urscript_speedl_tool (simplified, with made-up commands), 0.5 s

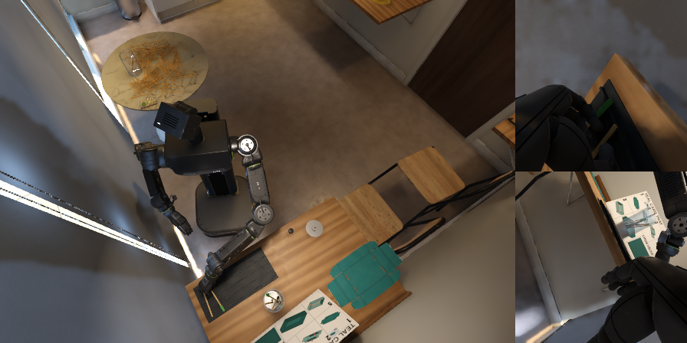R -399 1408 325, 10 89 -44, 83 -32 -45, 81, tips 13 -10 103, 18 89 104, 3 90 105, -11 90 102, -24 88 86. L -236 1374 32, 19 95 -25, 80 0 60, 8, tips 14 -25 90, 15 -54 91, 5 -36 62, -8 -34 55, -18 -33 50. Base. Camera 2205, 0 91 42, 100 0 0

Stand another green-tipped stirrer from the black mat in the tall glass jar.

right: speedl(in_tool([0.000, 0.000, 0.000, 0.00, 0.00, 0.00]), a=5)
right: rq_move(0)
right: set_thumb([0.000, 0.000, 0.000])
right: set_index([0.000, 0.000, 0.000])
right: set_middle([0.000, 0.000, 0.000])
right: set_ring([0.000, 0.000, 0.000])
right: set_little([0.000, 0.000, 0.000])
left: speedl(in_tool([0.002, -0.001, 0.004, 0.00, 0.00, 0.00]), a=5)
left: rq_move(230)
left: set_thumb([0.000, 0.000, 0.000])
left: set_index([0.000, 0.000, 0.000])
left: set_middle([0.000, 0.000, 0.000])
left: set_ring([0.000, 0.000, 0.000])
left: set_little([0.000, 0.000, 0.000])
set_base([0.000, 0.000, 0.000])
